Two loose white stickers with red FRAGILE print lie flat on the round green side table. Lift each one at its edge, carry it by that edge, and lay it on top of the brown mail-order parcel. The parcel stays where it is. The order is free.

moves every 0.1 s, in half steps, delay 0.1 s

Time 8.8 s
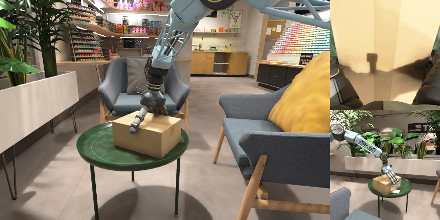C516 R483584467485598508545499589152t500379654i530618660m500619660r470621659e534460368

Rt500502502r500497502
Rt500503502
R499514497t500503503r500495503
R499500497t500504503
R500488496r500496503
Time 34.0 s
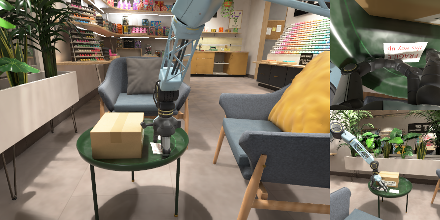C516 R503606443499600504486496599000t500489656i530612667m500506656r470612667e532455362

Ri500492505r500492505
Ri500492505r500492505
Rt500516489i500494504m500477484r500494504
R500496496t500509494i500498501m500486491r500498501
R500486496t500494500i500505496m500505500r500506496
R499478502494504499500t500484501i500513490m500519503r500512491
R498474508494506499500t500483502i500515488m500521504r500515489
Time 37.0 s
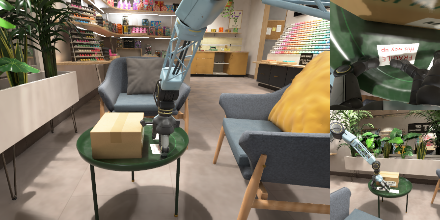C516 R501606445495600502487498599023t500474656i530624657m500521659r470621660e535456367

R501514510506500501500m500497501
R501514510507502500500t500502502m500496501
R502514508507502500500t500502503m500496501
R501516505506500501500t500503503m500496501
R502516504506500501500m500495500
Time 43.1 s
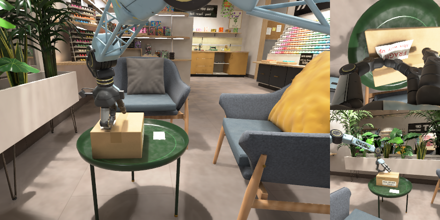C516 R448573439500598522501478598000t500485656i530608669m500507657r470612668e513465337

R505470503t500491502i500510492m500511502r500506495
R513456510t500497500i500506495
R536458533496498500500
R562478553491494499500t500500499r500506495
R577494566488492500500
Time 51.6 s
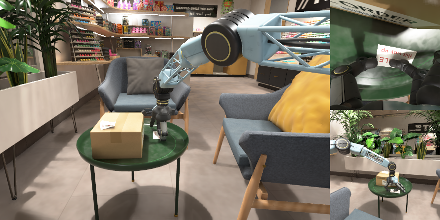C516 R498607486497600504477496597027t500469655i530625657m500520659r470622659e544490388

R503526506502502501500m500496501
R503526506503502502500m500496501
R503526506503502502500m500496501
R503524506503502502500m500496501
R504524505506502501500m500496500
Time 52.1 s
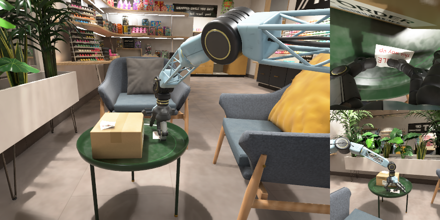C516 R497607487496600506476494597024t500467655i530625657m500514660r470621660e544488387

R502522504506502501500m500495500
R503522502m500495500
Rm500495500
R503522502504500500500m500495500
Rm500495500
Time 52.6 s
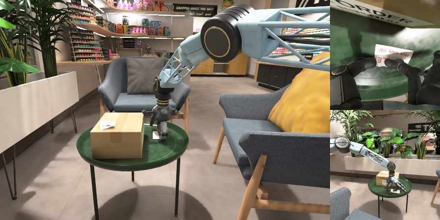C516 R498606487496600507477492597017t500467655i530625657m500508660r470624658e543487387

Rt500503503m500498500
Rt500510500i500497503m500492494r500499501
Rt500517497i500495505m500483487r500495504
Rt500522493i500493506m500474479r500491507
Rt500517495i500492506m500479485
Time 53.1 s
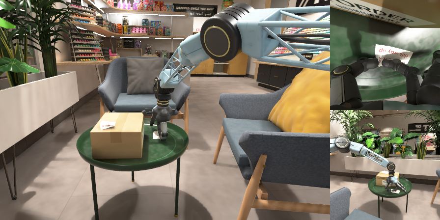C516 R498607487496600509477490597000t500477653i530622659m500498654r470623658e543486386

R503516502t500516496i500492506m500479486r500492506
Rt500516495i500492506r500492506
Rt500517494i500492505m500478484r500492505
Ri500492505r500492505
R503512502t500517493i500492505r500492505
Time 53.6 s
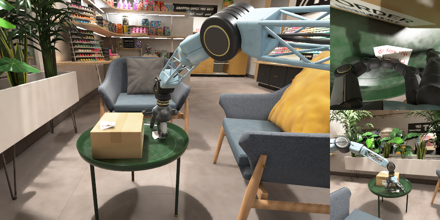C516 R498607487496600509477490597000t500479654i530611668m500498656r470611667e543487386

R502506501i500492505r500492505
R503498499i500492505r500492505
R503488499t500517492r500492504e505480499
R501472498t500517491m500477481
R500456500r500495502
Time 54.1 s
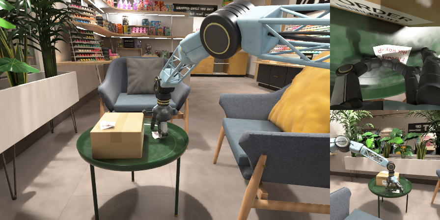C516 R498606487496599509477490597000t500481656i530600674m500499658r470601673e543484386

R500442500r500496502
R502436501m500476480
R500452500
hold
hold
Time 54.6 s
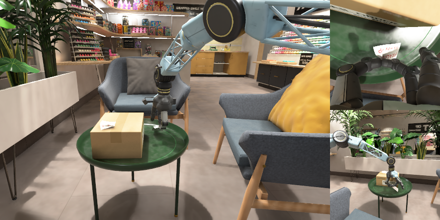C516 R498592487495599509477490597000t500481656i530598675m500499658r470595676e544475384

hold
hold
R500500500
hold
R500490500
R500458500
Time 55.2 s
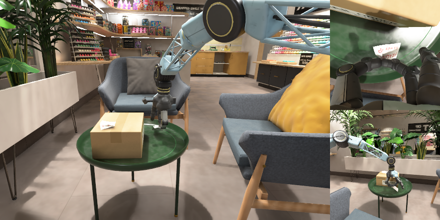C516 R498591487496599509477490597000t500481656i530598675m500499658r470595677e544475384

R500424500
R500406500
R497404498
R487404495
R473412487500500500500
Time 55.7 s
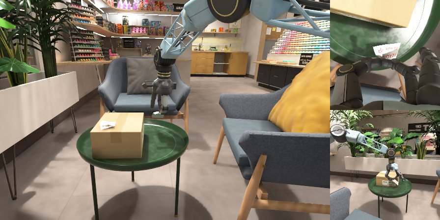C516 R497571487495599509477490597000t500481656i530598675m500499658r470595677e544464381

R451438473504500500500
R429462463507500500500e472480460
R413486454510500499500e462490454
R413498454512502500500
R414506449512500500500e443512443
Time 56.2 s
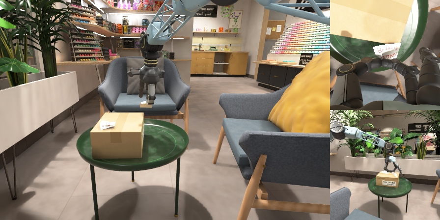C516 R481559479495599515478484596000t500481656i530598675m500499658r470595677e539457372

R423516450509500501500e445520444
R439540450506500501500
R464556458504500500500
R484558468
R497546477
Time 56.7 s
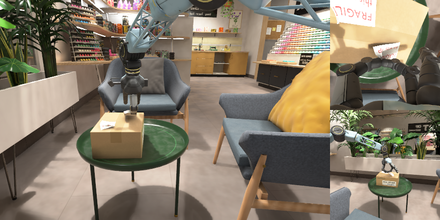C516 R465569466496598522478478595000t500481656i530598675m500499658r470595677e526462359

R504534486
R503524490
hold
hold
hold
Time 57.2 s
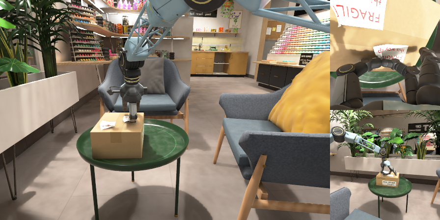C516 R465574463495598522478478595000t500481656i530598675m500499658r470595677e525462357

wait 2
R500496500t500513493i500504498m500484486r500505498
R500494500t500500498i500513492m500506497r500516491
R500492500t500487501i500524484m500529502r500523486
R500492500t500483502i500521485m500533502
R500486500t500483503i500512490m500530503r500516489
R500468500t500490502i500505495m500515501r500510492
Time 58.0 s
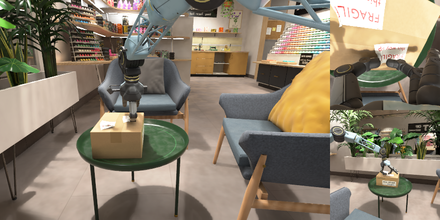C516 R465573464495598522478478595031t500471657i530620661m500525660r470616664e525461357

R498452499500502500500i500505496m500505500
R494450499499510502500t500499500i500505496
R488462497498518503500
R488476497500526504500i500504496
R490486497499532506500i500502498
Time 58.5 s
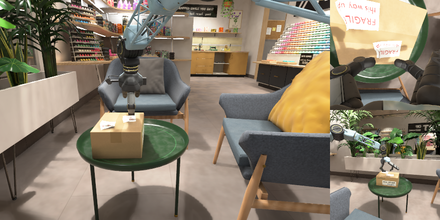C516 R464563463495598521485478596046t500464658i530623659m500534660r470624657e526458356

R492496498496536507500
R493496500499536506500e484522488
R492496498499536506500
R490494497499536506500
R493494500499536506500
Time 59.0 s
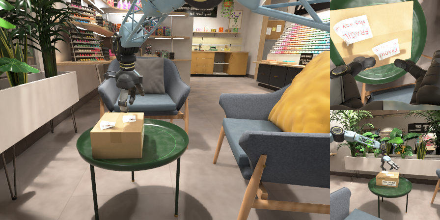C516 R461561463497598521518480596046t500464658i530624657m500534660r470624657e522461353

R490498497498534508500
R492498498498534508500
R493496500499534506500
R489498498499536506500
R490498497499536506500
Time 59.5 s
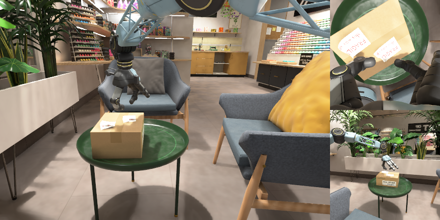C516 R459559462498598521549483585046t500464658i530624657m500534660r470624657e521465353

R492498498498534508500
R490496497498534508500
R491496499497536505500
R490498497497536505500
R491500499499534506500
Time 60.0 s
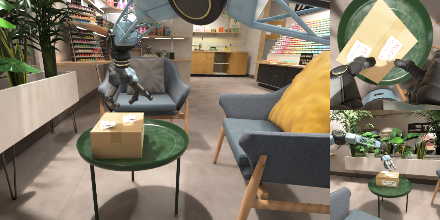C516 R457559462499598519576488564046t500464658i530624657m500534660r470624657e520469353

R492496498499534506500
R489496498498536508500
R490498497498536508500
R492496498499534506500
R491496499499534506500
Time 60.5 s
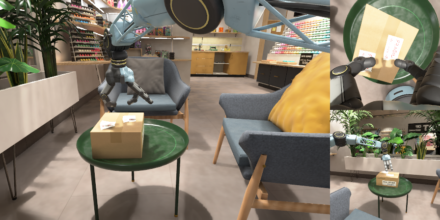C516 R454558461499598518593494535046t500464658i530624657m500534660r470624657e519472354

R491498499498536508500
R492498498499534506500
R496498500498520503500
R498500499499506502500
hold
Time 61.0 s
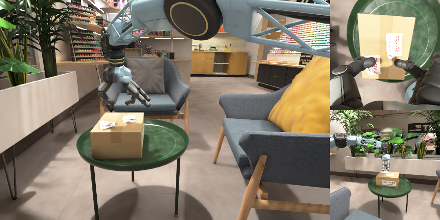C516 R452557461499599517600499507046t500464658i530624657m500534660r470624657e519475355

hold
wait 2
Rt500496502m500503503
Rt500477510i500499501m500522511r500499501
Rt500449511i500496502m500554512r500497502
Rt500429500i500497501m500568502r500500499
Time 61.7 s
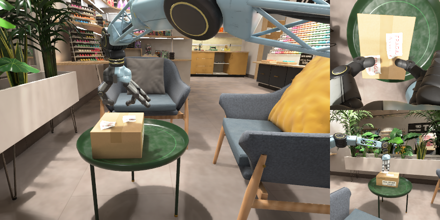C516 R452558461499599517600500507067t500454664i530624657m500545668r470624658e519475355

Rt500436489i500498500m500559491r500496501
Rt500458485i500498500
Ri500498501m500518491r500497501
Rt500491494m500509495
hold
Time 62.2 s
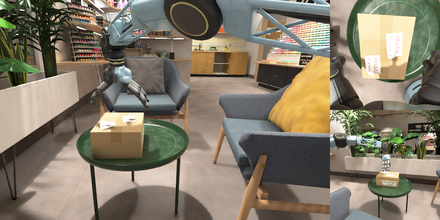C516 R452558461499599517600500507152t500385658i530619660m500613663r470619660e519475355

R499514502
R501544503
R501568503
R501576503
R501566503
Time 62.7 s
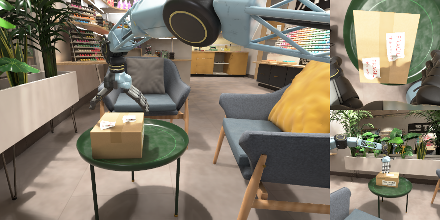C516 R452566461499599517600500507152t500380655i530619660m500618660r470618660e519479356

R501554503
R500538500
R500530500
R500518500
R500506500
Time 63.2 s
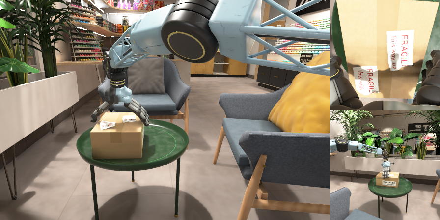C516 R452579461499599517600500507152t500380655i530619660m500618660r470618660e518486357

hold
hold
R500500500t500503504i500496502m500496502r500496502
Rt500507507i500492505m500492505r500492505
Rt500510509i500489507m500489507r500489507
Rt500512510i500488508m500488508r500501500
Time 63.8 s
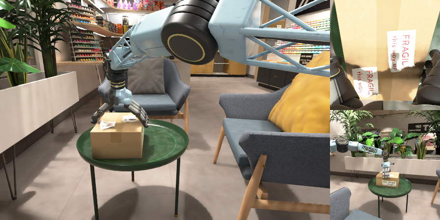C516 R452580461499599517600500507152t500384659i530614663m500614663r470615662e518487357

Rt500506505i500490508m500502499
Ri500497502m500501499r500498501
Rt500515508i500491504m500494503r500491505
Rt500526513i500484507m500485508r500485508
Rt500530514i500481509m500484509r500485508
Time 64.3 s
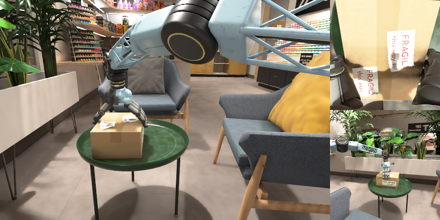C516 R452580461499599517600500507152t500388663i530610666m500612664r470613663e518487357

Rt500530514i500480509m500483508r500485508
hold
Ri500481509
hold
R500502500
R500496500
R500490500
R500484500
R500474500
R502462501
R509456501500498500500
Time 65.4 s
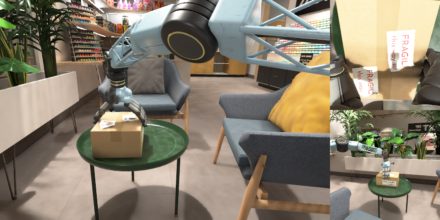C516 R452578461499599517600500507152t500390664i530608666m500609665r470611664e518486357

R520450502500490500500
R527458505500480500500t500528513m500484508
R529470506500472500500
R532488505501468498500
R535492504501466498500
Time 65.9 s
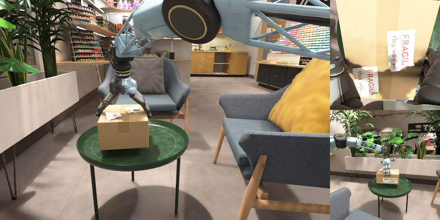C516 R457569462496599516598500521152t500390664i530608666m500609665r470611664e519475354

R535492504500466500500
R534492506500466500500
R534494506500466500500
R535494507500466500500
R537492508500466500500t500527512i500481509m500483508r500488506e521466519
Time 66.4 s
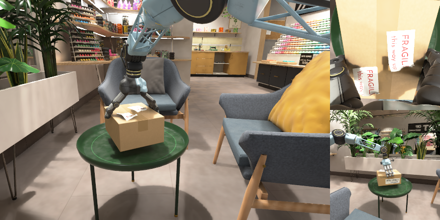C516 R467569464491599514584500555152t500390664i530608666m500609665r470611664e522464355

R534494506500466500500e523468520
R534494506500466500500e524470519
R535496507500466500500
R534496506500466500500
R534500506500466500500
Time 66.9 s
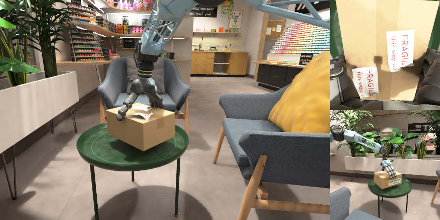C516 R475569466487598511564500577152t500389663i530607667m500608665r470610664e528458359

R529512506500472500500
R526528506500484500500
R520538502498494499500
R509534501
R503522502500500500500t500527513m500483509r500490506
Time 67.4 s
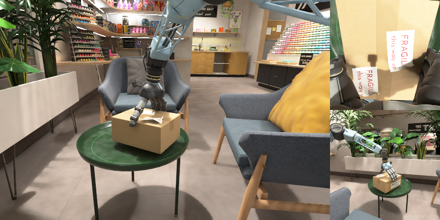C516 R482575467485599507546500589152t500389663i530607667m500608665r470610664e531458364

R500516500
R501508498
hold
hold
R500500500e504498505
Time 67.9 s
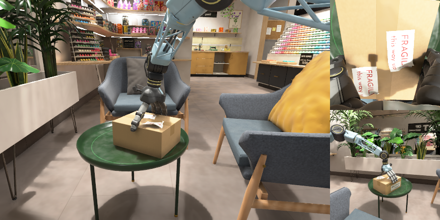C516 R483580467485599507546500589152t500389663i530607667m500608666r470610664e531460365

Re514490513
Re520486517
Re523486520
Re524486519
Re524486519
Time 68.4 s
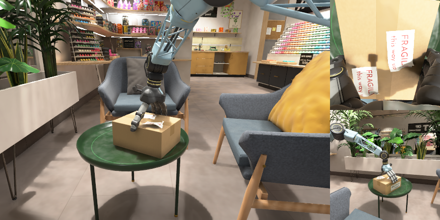C516 R483580467485599507546500589152t500389663i530607667m500608666r470610665e535458368

R500504500t500515508i500490505m500490505r500495503e523488516
R500502500t500501501i500499501m500499501r500499501e517490510
R500500500t500499500i500501500m500501500r500501500e509494505
R500498500t500500499i500501499m500501499r500501499e503498502
R500490500t500501500i500500499
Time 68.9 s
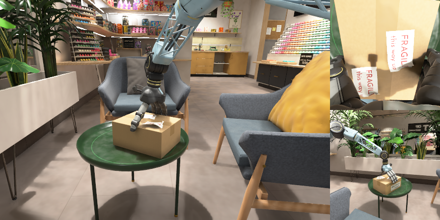C516 R483580467485599507546500589152t500386661i530610666m500611665r470612664e540455372

R500472500t500501500i500500499m500500499r500501500
R501448498t500496497i500505497m500505498r500505498
R506432494t500494495i500509495m500508496r500506497
R512428488505500503500
R517434480514500508500i500505497
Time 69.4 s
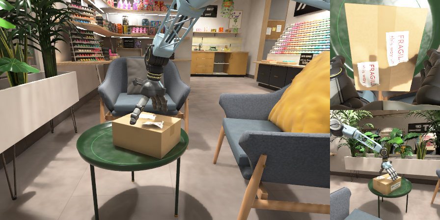C516 R483570467485599508546500589152t500384659i530614663m500615662r470616662e541449369

R523446469521500515500r500501499
R528458463527500518500
R531464463528502519500
R532468461528502519500
R532472465527502518500
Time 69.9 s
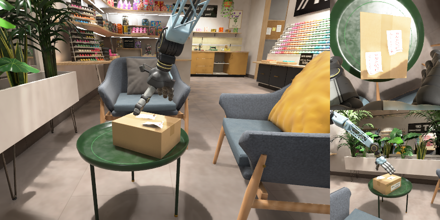C516 R489556458470591530547487587152t500381656i530618660m500618660r470618660e555420356

R526476471520502514500
R520484477515502511500
R517486480515500511500
R518486481516500509500
R518484481515500511500e580484533
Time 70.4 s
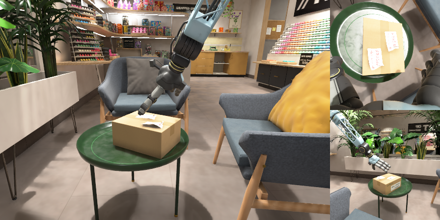C516 R495551452461581544550478584152t500381656i530618660m500618660r470618660e571410358

R514484480513500510500e572488531
R516484481515500511500e571492530
R511486485511500509500e550496522
Re523500511
hold
